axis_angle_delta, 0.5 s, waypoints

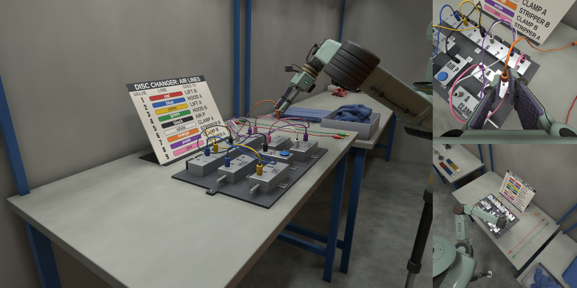R 652 -172 162, 57 11 -81, 21 -98 1, 15. Base. Camera 675 902 362, 20 -93 -31, -98 -21 -2

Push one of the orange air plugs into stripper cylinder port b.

position: -0.3 0.1 -3.7; rotation: 0.22 -0.92 0.33 11.3; gripper: 0.0
base: 0.0 0.0 0.0
